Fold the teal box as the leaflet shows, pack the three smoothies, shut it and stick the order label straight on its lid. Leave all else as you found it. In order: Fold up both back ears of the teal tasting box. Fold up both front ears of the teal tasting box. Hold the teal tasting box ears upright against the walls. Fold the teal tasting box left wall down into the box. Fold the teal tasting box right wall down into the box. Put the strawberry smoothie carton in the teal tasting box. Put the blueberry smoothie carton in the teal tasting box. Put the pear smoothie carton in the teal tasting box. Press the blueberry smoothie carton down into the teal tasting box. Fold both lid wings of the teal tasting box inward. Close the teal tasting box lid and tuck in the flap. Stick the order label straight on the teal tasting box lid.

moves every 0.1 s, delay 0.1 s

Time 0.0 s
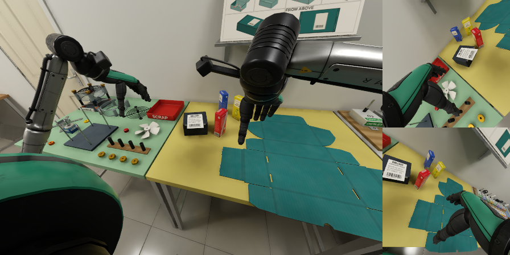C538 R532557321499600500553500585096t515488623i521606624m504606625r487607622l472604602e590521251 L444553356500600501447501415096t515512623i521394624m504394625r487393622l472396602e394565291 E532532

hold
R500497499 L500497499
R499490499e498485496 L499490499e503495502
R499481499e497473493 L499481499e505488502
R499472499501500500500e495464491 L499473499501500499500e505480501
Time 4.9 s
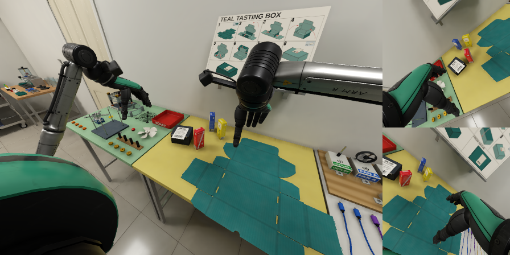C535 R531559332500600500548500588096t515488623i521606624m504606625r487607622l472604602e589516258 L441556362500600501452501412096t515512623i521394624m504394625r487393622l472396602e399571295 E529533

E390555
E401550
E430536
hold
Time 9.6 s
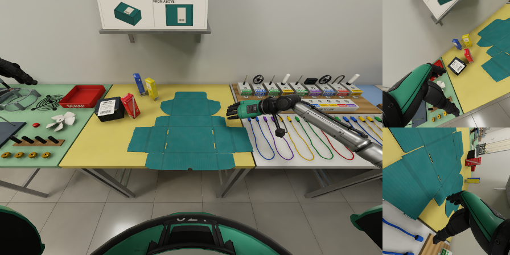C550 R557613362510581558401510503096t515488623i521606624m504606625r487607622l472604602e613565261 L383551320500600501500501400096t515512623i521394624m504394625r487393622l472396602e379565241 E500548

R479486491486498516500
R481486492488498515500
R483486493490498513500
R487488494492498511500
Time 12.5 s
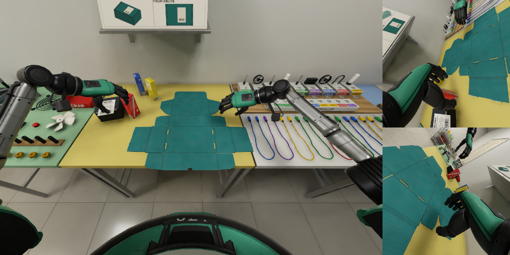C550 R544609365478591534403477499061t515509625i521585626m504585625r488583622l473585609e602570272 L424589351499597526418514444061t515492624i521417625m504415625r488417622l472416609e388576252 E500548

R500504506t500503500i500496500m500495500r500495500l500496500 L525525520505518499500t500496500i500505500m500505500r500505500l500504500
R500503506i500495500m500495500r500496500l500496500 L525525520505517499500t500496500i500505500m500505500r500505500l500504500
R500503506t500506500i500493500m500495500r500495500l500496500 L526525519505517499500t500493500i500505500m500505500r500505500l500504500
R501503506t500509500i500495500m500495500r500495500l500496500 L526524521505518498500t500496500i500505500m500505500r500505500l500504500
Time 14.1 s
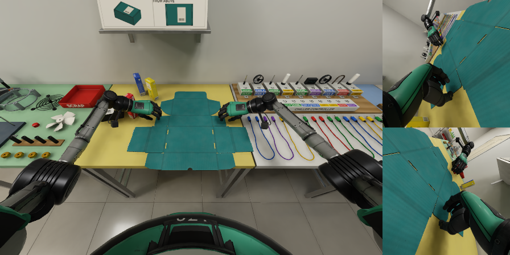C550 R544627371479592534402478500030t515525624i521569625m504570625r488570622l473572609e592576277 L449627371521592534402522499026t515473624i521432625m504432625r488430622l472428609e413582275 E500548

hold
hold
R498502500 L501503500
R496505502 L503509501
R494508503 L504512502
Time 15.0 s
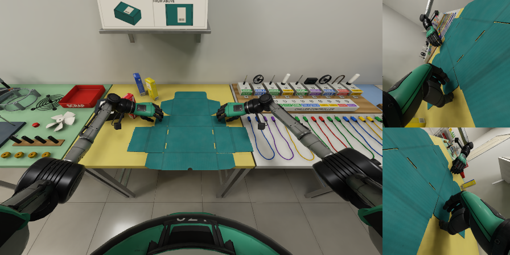C550 R542629372479592534402478499030t514525624i521570625m504570625r488570622l473572609e590576279 L450631371521592534402522500030t515476624i521430625m504430625r488430622l472428609e415583276 E500548

R492503499 L507503500
R492502500t503500501 L508503500t502500501
R492502500 L508502500500500499500
R492503499 L507502500
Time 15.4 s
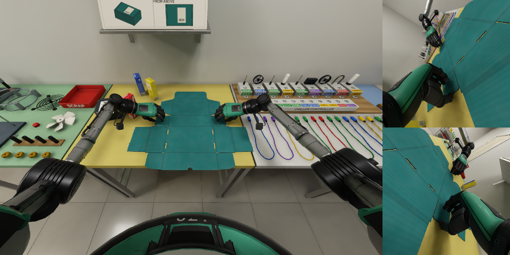C550 R540629372479592534402478499031t513523624i521570625m504570625r488570622l473572609e589577279 L453631372520592535402522499031t513476624i521430625m504430625r488430622l472428609e416583276 E500548

R493503499t504502500 L506503500t503499500
R495503499 L505502500t504498500
Rt505505499 Lt504497500
Rt506506499 Lt505495500
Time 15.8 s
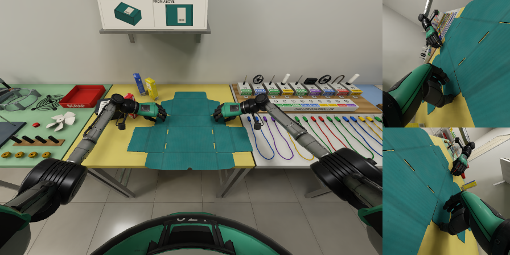C550 R538629372480592535402479499035t512520625i521570625m504570625r488570622l473572609e589577279 L454630372520591535402522499033t513479625i521430625m504430625r488430622l472428609e416584276 E500548

Rt506508499
Rt506509499 Lt505493499
Rt507509499
Rt507510499 Lt506492499
R497502499t507511499 Lt506492499
R498500499t507512499 L501500499t506491499
R499496498 L501497499
R498489499499500502500t507512498 L502490499499500498500t506490498
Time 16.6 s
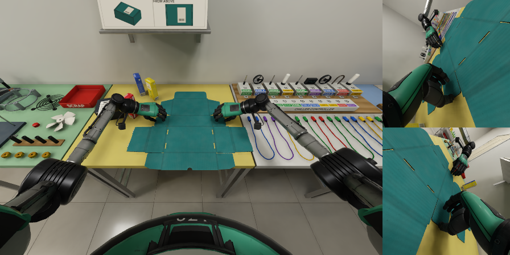C550 R538629372480592535402479499034t514520625i521570625m504570625r488570622l473572609e589577279 L454630372520591535402522499034t514479625i521430625m504430625r488430622l472428609e416584276 E500548

R496482499500500503500t504512498 L504483499500500497500t504489498
R493477499500500504500 L507478499500500497500
R490477499500500504500t500512497 L510478499500500497500t501487497
R487479499500500504500t499513497 L513478500500500496500t500487497
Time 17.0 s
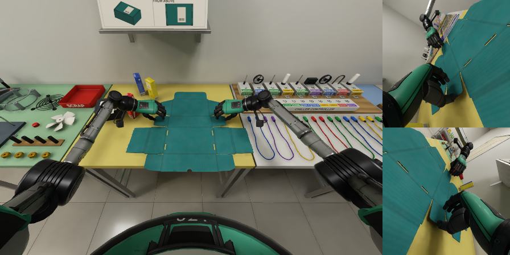C550 R538623371478591534403477499033t519522625i521570625m504570625r488570622l473572609e591576278 L455625371522591535403523499034t518480625i521430625m504430625r488430622l472428609e415583275 E500548

R485482500500499504500 L515481500500500496500t500486497
R484485500t499514497 L516485500500501496500t500485497
R485489501499499504500t499514497 L515489501499501496500t500485497
R497494501499500504500 L504494502499501496500t500485497
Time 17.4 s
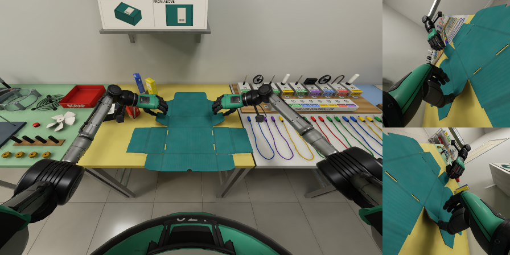C550 R534615372475590534404473499031t517524624i521570625m504570625r488570622l473572609e591575279 L459617371524590535404527499033t516478624i521430625m504430625r488430622l472428609e415583276 E500548

R511500502499500504500t499509498 L490500502499500496500
R524510502500500503500t500504499 L477511502500500496500t501493499
R529519500500500503500t499493501 L471518500t499506502
R524531499500500503500t499490502 L475531500500500497500t499510502
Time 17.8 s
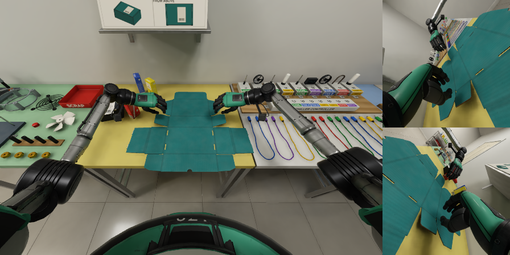C550 R536614371471590534405469499019t516535622i521570625m504570625r488570622l473572609e592575278 L456616371529589534405531499019t516464622i521430625m504430625r488430622l472428609e414583275 E500548

R515537501t499490502 L484536501t499510502
R499528502500500501500 L501528502500500498500
R487511502e494501503 L513511502
R476490500500500498500 L524490500500500502500
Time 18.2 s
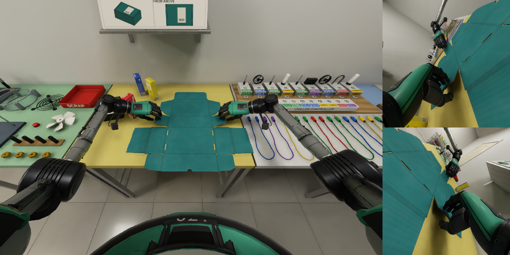C550 R543627372468589533406466499030t515525624i521570625m504569625r488570622l473572609e588578278 L450629372532588534406534499029t515474624i521430625m504430625r488430622l472428609e416583277 E500548

R471477499501500497500i500501500m500501500l500499500 L529477499500500504500i500499500
R467471499i500499500m500500501 L533471499i500501500m500501500
R465474499500500500500m500499500r500499500 L535474499500500500500i500502500r500501500l500501500
R461484500500500503500t501505499m500499500r500495500l500496500 L538484500500500497500t500495499i500501500r500505500l500505500
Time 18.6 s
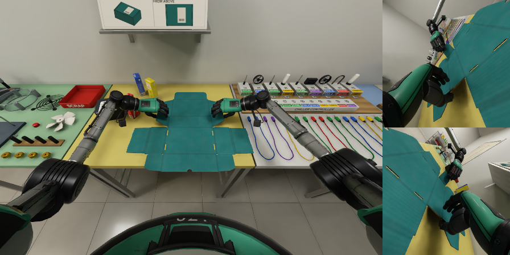C550 R532621372470589534405469499032t515523624i521570625m504570625r488570622l473572609e588577279 L461622372529589534405531499031t515476624i521430625m504430625r488430622l472428609e418584277 E500548

R459496500500500505500t501510498i500497499m500499499r500496500 L541496500500500495500t501490498i500502499m500501499
R461510500500500508500t501516497i500494499m500498499 L539509500500500492500t501485497i500504499m500502499
R467518499500500510500t501514497m500498499 L534518500500500490500t501489497
R476523499500500509500t500503499i500500501m499500500 L524522500501500491500t500497499i500501500m500501500
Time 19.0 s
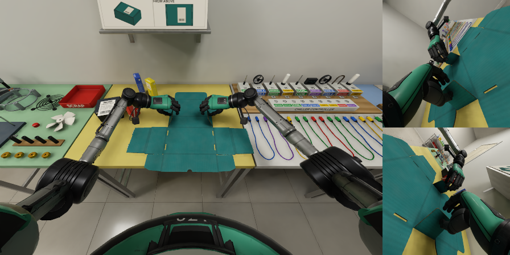C550 R516618372465587534407463499022t515530623i521566624m504568624r488566622l473568609e583579281 L476620372534588534407537499022t515469623i521433624m504432624r488435622l472433609e424586277 E500548

R485522499500500506500t500501500i500499500m500498500r500502500l500502500 L515521500501500493500t500500501i500501500m500501500r500498500l500498500
R492515500500500504500t499488503i500503501m500499501 L507516500t500500501m500501500
R497510499t499488503l500501500 L503510500500500497500t500509502i500499501m500500501
Rt500488503 Lt500510502i500498501r500499500
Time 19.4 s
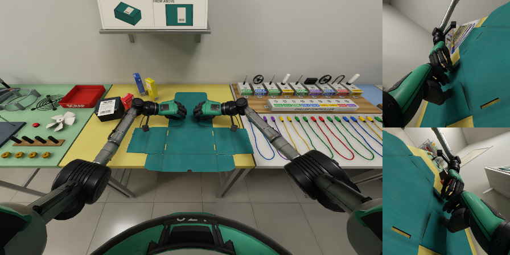C550 R509626372456584533411454499017t515534623i521564625m504566624r488567622l473569609e575583281 L484627372543583535411546499016t515465623i521435624m504434624r488434622l472431609e430588277 E500548

R500504500500500500500t500489502 L500502500t500511502
Rt501489502 Lt500511502
R501503501t501488502m500501500 L499502501t500512502
R501497501500500499500 L499496501499500501500t500512502
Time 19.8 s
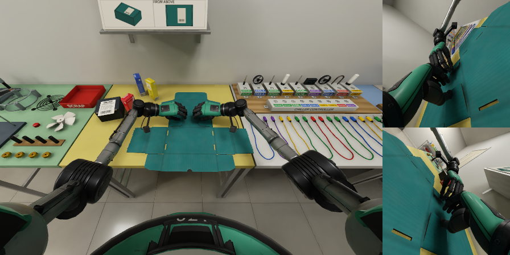C550 R508626372455583534412453499022t514530624i521567625m504567625r488568622l472569609e574583281 L484628372544582535412547500020t515469623i521433625m504433625r488433622l472431609e431588278 E500548

R502488500500500498500t502487502l500501500 L497488500499500503500t500513502i500499500r500499500l500499500
R505472498500500495500e520490499 L495472497500500505500
R510457493500500493500t501496500e530484499 L491457492500500507500
R520454480499500490500t500502499 L482454478499500510500t501499500
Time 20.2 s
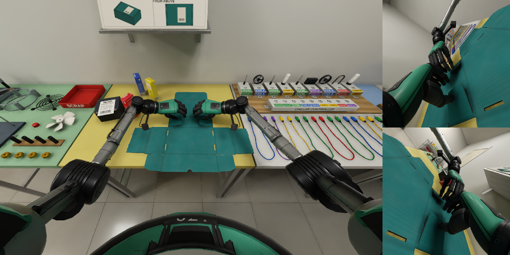C550 R509621371458584534410456499034t516518626i521567625m504567625r488568622l472570609e578582280 L483623371541584534410544499033t514481625i521433625m504433625r488432622l472430609e428588276 E500548

R529462465497499488500t499506499i500501500m500501500r500501500l500501500 L472463463497501512500t501494499i500499500m500499500l500499500e459499480
R537477452493498489500t499507499 L463478451493503511500t500493499
R541488445488496491500i500502500m500501500r500502500l500501500 L459489445488504508500t500496499i500499500m500498500r500499500l500498500
R542495441485496493500m500501500l500501500 L458496441485504506500
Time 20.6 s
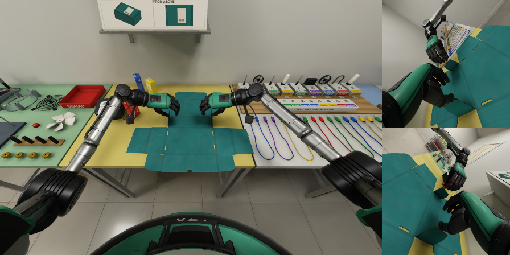C550 R520607360471591530405470499031t515522625i521567625m504568625r488568622l472571609e595575275 L473608359529591531405531499030t515477625i521432625m504432625r488432622l472430609e414587270 E500548

R540498440485496495500 L460499440484504505500r500499500
R535502441488497497500 L466502441488504504500
R530507445492497499500e532477461 L473507444492503502500
R522519454 L481519453
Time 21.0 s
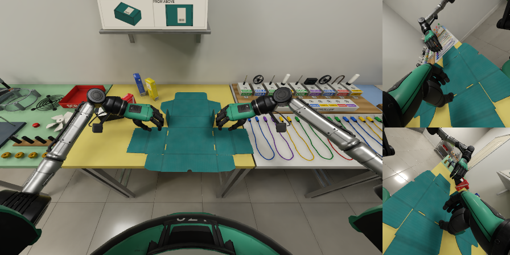C550 R534606338477596514403477500030t515525625i521569625m504569625r488570622l472571609e611568260 L459607338523596514403524498029t515476624i521431625m504431625r488431622l472428609e399586255 E500548

R516530464498499500500 L487531463
R510539473 L491539473
R507538479 L493539479
R504531485 L495531486
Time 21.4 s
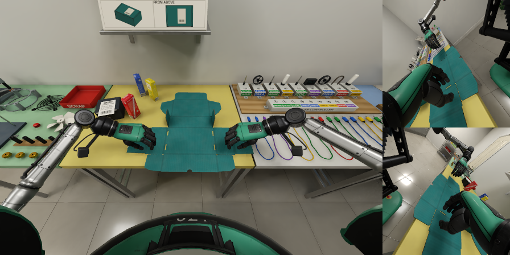C550 R543616320478597509403478499030t515525625i521569625m504569625r488570622l472571609e619563249 L451618320523597510403523499029t515476624i521431625m504431625r488431622l472428609e394586240 E500548

R502520490 L497521491
R501510496 L498509496
hold
R500500500 L500500500
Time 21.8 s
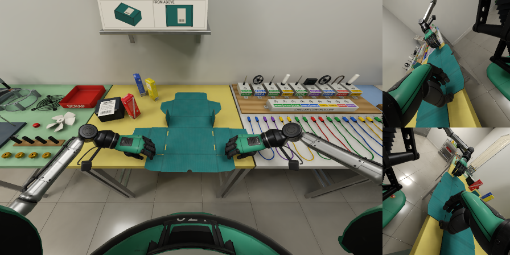C550 R544626315478597509403478499030t515525625i521569625m504569625r488570622l472571609e619564245 L450627315522597509403523499029t515476624i521431625m504431625r488431622l472428609e394587234 E500548

hold
hold
R499502498 L500502499
R497507493500501500500 L500506497500501500500
R495510492 L500509496
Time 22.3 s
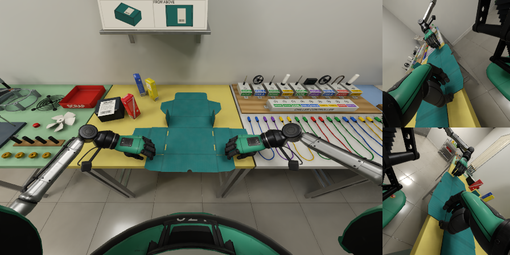C550 R544626315478597509403478499030t515525625i521569625m504569625r488570622l472571609e619564245 L450628315522597509403523499029t515476624i521431625m504431625r488431622l472428609e394587234 E500548

R496509495 L501509497
R496506499 L503507499
R496505500 L504505500
R495504500 L506505500
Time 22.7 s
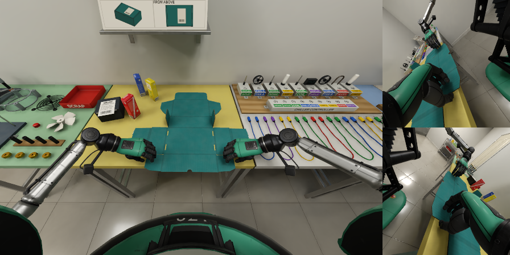C550 R542630313478597509403478500030t515525625i521569625m504569625r488570622l472571609e618565245 L450631314522597509403522500029t515475624i521431625m504431625r488431622l472428609e395587233 E500548

R493503500 L507503500
R492502500t501500500 L508502500
R491501501 L508501500t501500501
R492501500 L508501500
